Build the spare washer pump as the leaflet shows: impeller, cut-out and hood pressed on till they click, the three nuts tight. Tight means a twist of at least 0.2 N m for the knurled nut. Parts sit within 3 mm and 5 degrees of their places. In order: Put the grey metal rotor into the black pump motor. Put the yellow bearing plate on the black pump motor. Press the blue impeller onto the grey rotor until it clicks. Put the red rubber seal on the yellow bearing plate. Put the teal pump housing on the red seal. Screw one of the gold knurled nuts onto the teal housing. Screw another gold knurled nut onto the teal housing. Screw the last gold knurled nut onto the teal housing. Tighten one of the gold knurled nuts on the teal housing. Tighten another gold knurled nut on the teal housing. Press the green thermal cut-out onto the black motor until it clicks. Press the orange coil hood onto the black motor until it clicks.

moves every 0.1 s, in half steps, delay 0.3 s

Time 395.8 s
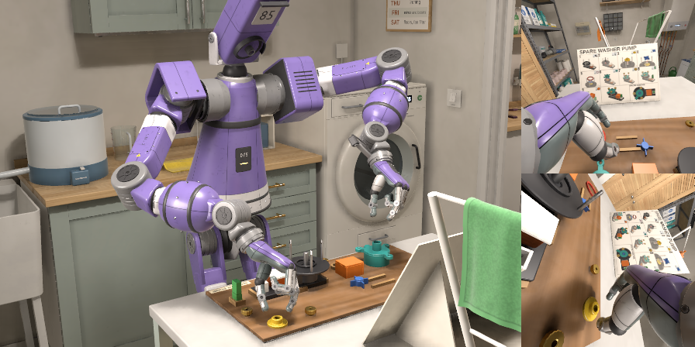C514 R506649570495587450599500489022t515521624i515572625m507543574r490540566e421597633 L574621639467588466429500570019t515477624i515430625m506456574r490460566e597539731

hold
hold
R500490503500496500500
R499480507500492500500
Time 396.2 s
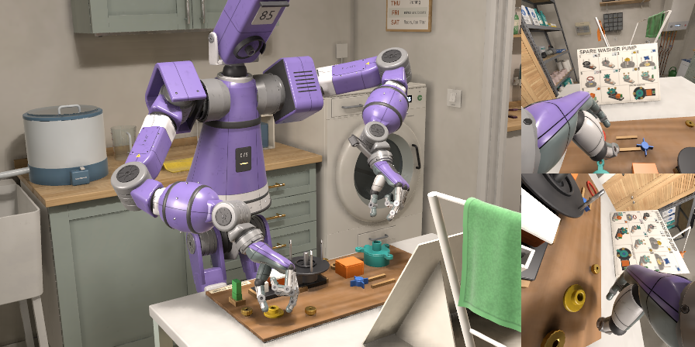C514 R506649570495586450599500489022t515521624i515572625m507543574r490540566e421597633 L574621639467588466429500570019t515477624i515430625m506456574r490460566e597539731

R496464515500484500500
R494458521500478500500
R493462525500472500500
R492478529502466501500
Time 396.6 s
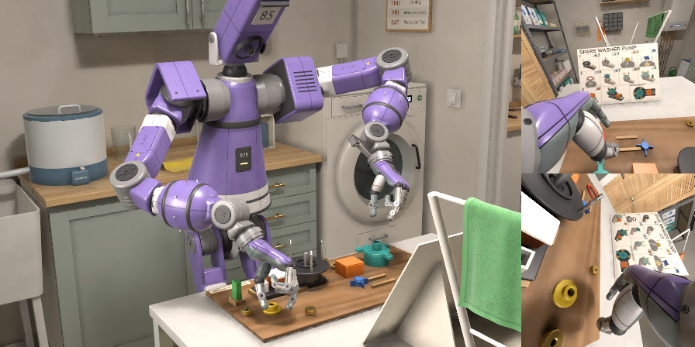C514 R506647571496586450600500492022t515521624i515572625m507543574r490540566e420596633 L574621639467588467429500570019t515477624i515430625m506456574r490460566e597539731

R491490534502462501500
R492496532501462498500
R492500532501464498500
R491504531500464500500
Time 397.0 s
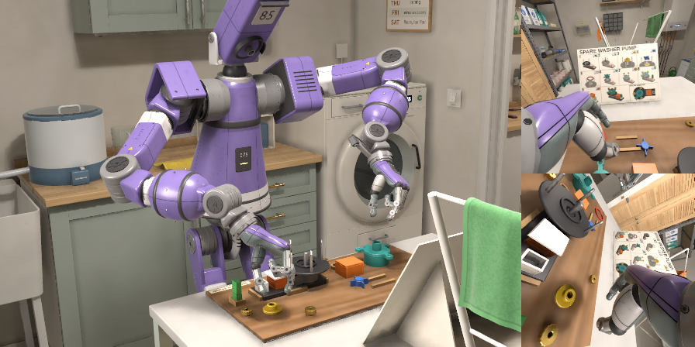C514 R505641576505586450599500511022t515521624i515572625m507543574r490540566e415591632 L574621639467588466429500570019t515477624i515430625m506456574r490460566e597539731

R493512528500468500500
R494522523502472501500
R496534518502480501500
R499540512500486500500
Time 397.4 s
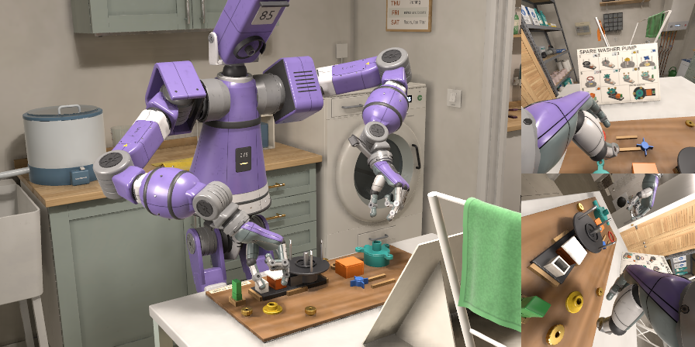C514 R504640583518586453593500536022t515521624i515572625m507543574r490540566e411589632 L573621639467588467429500570019t515477624i515430625m506456574r490460566e597539731

R499536504
R499524502
R500510500
hold
